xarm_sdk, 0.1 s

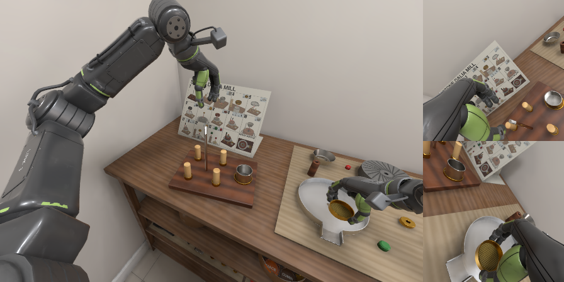R 521 -150 90, -1 0 -100, 81 59 0, 54, tips 15 12 124, 24 81 126, 6 81 126, -10 42 59, -21 40 53. L 525 279 324, 0 1 -100, -100 9 0, 40, tips 15 -19 124, 24 -74 125, 6 -74 125, -10 -40 66, -21 -39 59. Base. Head 28 36. Camera 100 41 525, 72 38 -58, 47 -89 0
right.set_servo_cartesian([521.1, -150.1, 90.3, -179.9, -0.4, 125.9])
right.set_gripper_position(475)
right.move_thumb(15.4, 12.4, 124.2)
right.move_index(23.8, 80.9, 125.8)
right.move_middle(6.1, 81.1, 125.5)
right.move_ring(-9.6, 42.2, 58.6)
right.move_little(-21.2, 40.4, 53.3)
left.set_servo_cartesian([524.8, 279.4, 324.4, 179.7, 0.5, -95.2])
left.set_gripper_position(354)
left.move_thumb(15.2, -19.2, 124.1)
left.move_index(24.0, -74.0, 125.3)
left.move_middle(6.2, -74.4, 125.3)
left.move_ring(-9.6, -40.2, 65.6)
left.move_little(-21.5, -39.1, 59.1)
base.move(0.0, 0.0, 0.0)
head.move(27.7, 35.6)

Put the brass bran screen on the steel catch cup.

right.set_servo_cartesian([527.7, -99.5, 97.2, -180.0, -0.4, 126.0])
right.set_gripper_position(342)
right.move_thumb(15.4, 17.7, 124.2)
right.move_index(23.3, 77.7, 125.6)
right.move_middle(6.1, 79.1, 124.5)
right.move_ring(-9.6, 41.3, 59.6)
right.move_little(-21.0, 40.4, 53.8)
left.set_servo_cartesian([524.9, 279.4, 324.5, 179.7, 0.4, -95.2])
left.move_thumb(15.3, -18.7, 124.1)
left.move_index(24.1, -74.4, 125.3)
left.move_middle(6.2, -74.7, 125.3)
left.move_ring(-9.7, -40.1, 65.5)
left.move_little(-21.2, -39.1, 58.8)
base.move(0.1, 0.0, 0.0)
